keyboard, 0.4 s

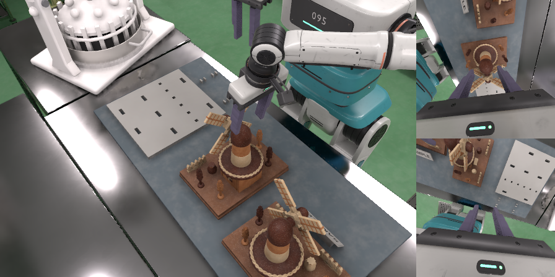R 65 646 900, 0 100 0, -73 0 68, 43. L 55 701 639, -12 98 16, -80 0 -60, 68. Base. Camera 997, -5 77 64, 100 6 0

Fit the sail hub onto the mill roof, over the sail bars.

L> d28 r25 s35
